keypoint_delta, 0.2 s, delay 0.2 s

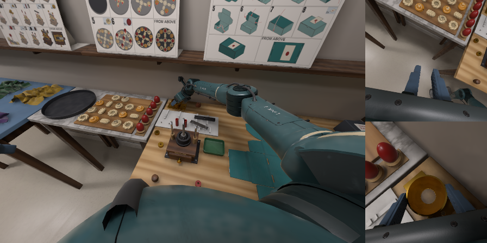R -35 483 660, -44 79 41, 68 -1 74, 76. L -429 251 153, -1 87 50, 100 -1 4, 23. Base. Head -20 46. Camera 530, 0 72 70, 100 0 0

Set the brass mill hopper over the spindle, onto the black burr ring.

R502471481506500509493499494 L500500500 B500500500 E500500
